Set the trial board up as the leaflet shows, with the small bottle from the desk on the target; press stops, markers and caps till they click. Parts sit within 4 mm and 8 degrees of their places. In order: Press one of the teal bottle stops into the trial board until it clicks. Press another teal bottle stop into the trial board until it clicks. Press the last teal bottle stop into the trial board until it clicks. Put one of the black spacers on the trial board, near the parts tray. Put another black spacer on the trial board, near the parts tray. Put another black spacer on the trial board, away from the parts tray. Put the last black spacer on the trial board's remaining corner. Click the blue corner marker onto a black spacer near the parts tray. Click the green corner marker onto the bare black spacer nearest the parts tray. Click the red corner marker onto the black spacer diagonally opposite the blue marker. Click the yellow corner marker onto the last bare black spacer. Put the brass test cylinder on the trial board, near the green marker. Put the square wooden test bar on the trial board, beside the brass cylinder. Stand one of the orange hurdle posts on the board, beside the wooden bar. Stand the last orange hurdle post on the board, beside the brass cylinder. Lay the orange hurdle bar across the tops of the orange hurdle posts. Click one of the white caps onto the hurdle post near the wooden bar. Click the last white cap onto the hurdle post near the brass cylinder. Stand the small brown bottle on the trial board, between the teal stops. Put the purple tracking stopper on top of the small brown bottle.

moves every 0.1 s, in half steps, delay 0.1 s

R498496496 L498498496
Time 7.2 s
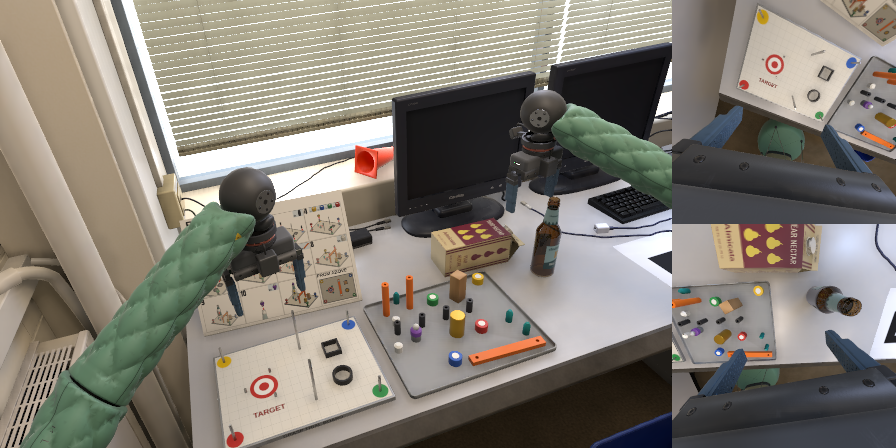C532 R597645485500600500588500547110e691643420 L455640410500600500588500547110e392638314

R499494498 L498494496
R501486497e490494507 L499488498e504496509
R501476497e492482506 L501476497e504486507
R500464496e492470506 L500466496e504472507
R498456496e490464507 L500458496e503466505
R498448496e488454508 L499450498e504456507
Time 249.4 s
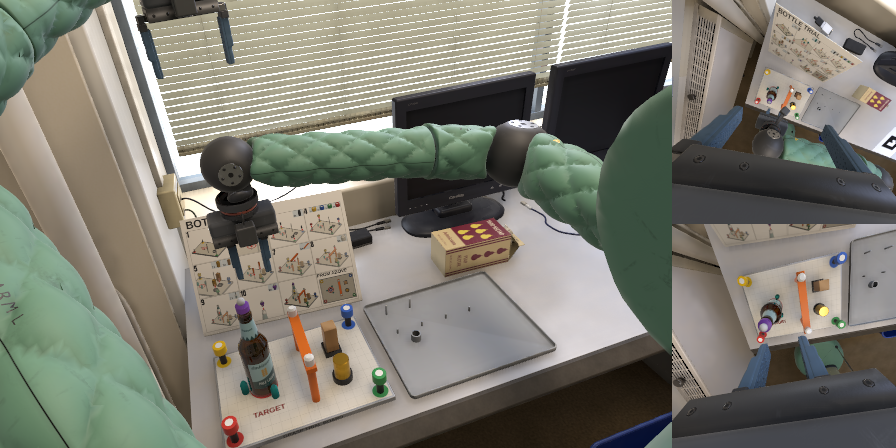C532 R450629418499600501594501534040e574590440 L434545451500600500588500547110e410526331

R602496503
R595498502
R576498500
R555498499
R530498498
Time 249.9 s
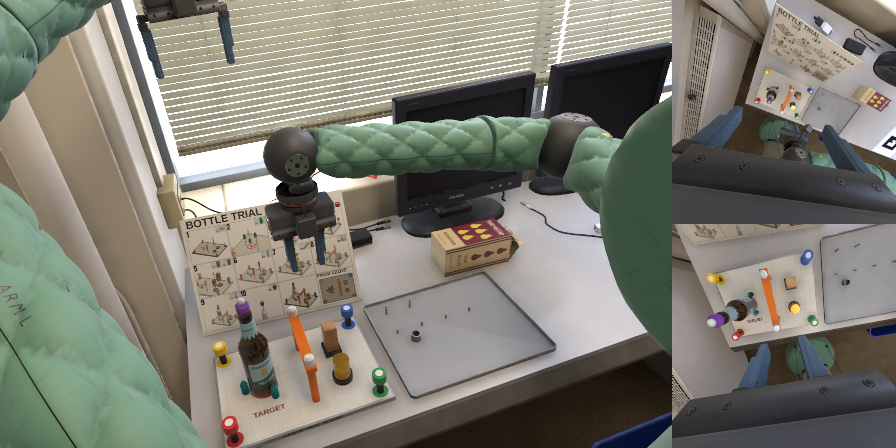C532 R474628419499600500594501534040e597591444 L434545451500600500588500547110e410526331

R513500498
hold
hold
hold
hold
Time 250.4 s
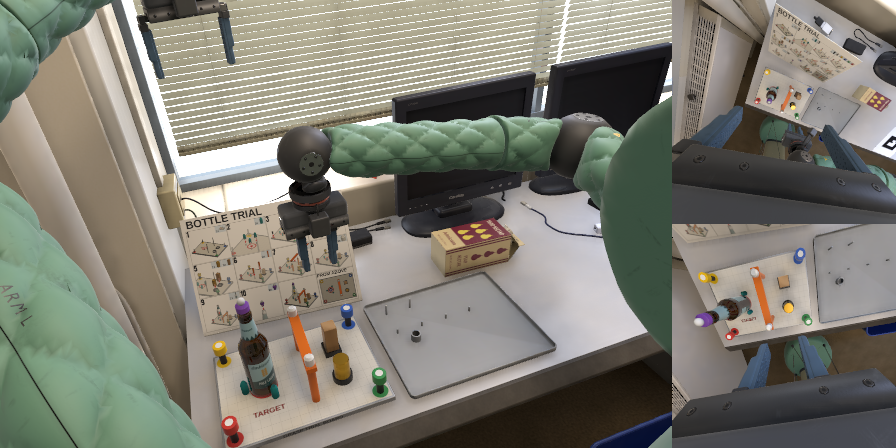C532 R478628419500600500594500534040e600592444 L434545451500600500588500547110e410526331

hold
R500496496
hold
hold
R501496497
hold
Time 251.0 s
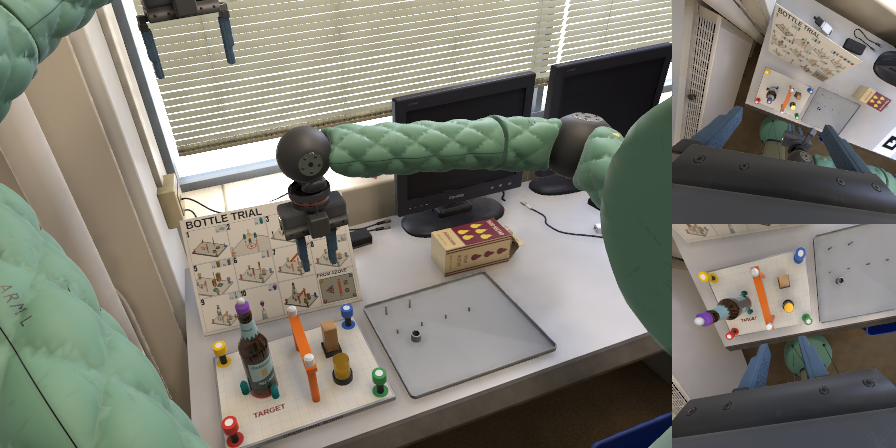C532 R478628419500600500594500534040e600591444 L434545451500600500588500547110e410526331

hold
hold
hold
hold
hold
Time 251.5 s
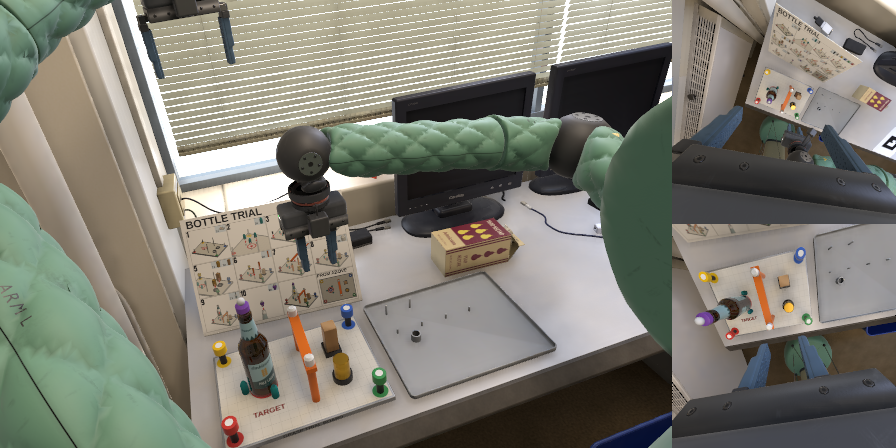C532 R478628418500600500594500534040e600591444 L434545451500600500588500547110e410526331

done
